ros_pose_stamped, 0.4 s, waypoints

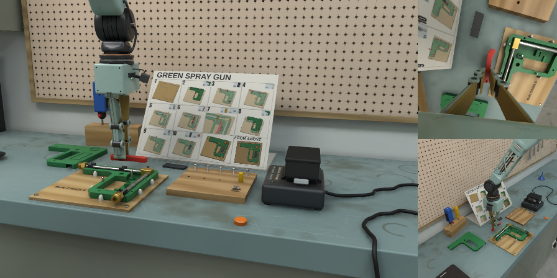R 871 111 61, 0 0 -100, -100 -8 0, 14. Camera -65 -395 349, 94 25 -24, 26 -97 1
pose: {position: {x: 0.8707, y: 0.1107, z: 0.0613}, orientation: {x: -0.736, y: 0.677, z: -0.002, w: 0.001}}
gripper: {position: 0.0138}

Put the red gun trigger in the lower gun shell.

pose: {position: {x: 0.8428, y: 0.0922, z: 0.0798}, orientation: {x: -0.562, y: 0.827, z: 0.000, w: -0.001}}
gripper: {position: 0.0000}
